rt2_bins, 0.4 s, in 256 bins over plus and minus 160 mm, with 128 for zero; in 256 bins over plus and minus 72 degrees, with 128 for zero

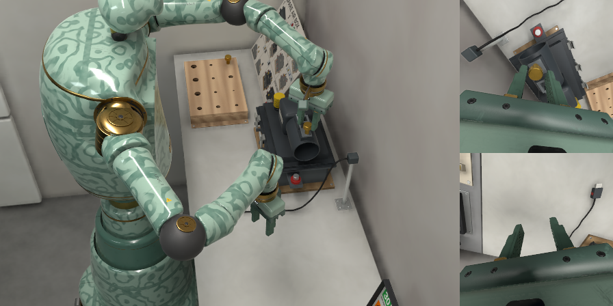R 387 -309 181, 1 -1 -100, -55 84 -1, 46. L 539 -43 277, -1 0 -100, -78 63 0, 32. Base. Camera 245 -1229 1397, 4 70 -72, 100 -7 -1

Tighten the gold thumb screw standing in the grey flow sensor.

0 128 128 128 128 128 128 148 128 129 128 128 128 130 255 128 128 128
